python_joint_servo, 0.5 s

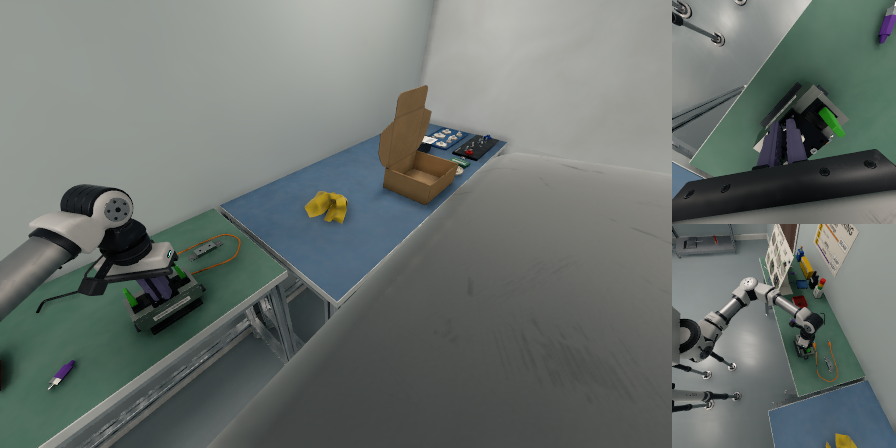R joints -45 94 79 106 83 100 156, 715 -66 85, 0 1 -100, 62 79 0, 9. Torso joints 586. Base. Camera 226 -65 538, 50 -59 -64, -76 -65 0
arm.servo_j([-0.784, 1.636, 1.383, 1.850, 1.454, 1.741, 2.726])
arm.gripper.move(0.009)
torso.move(0.586)
base.move(0.000, 0.000, 0.000)

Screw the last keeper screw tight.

arm.servo_j([-0.785, 1.641, 1.386, 1.851, 1.450, 1.737, 2.629])
arm.gripper.move(0.024)
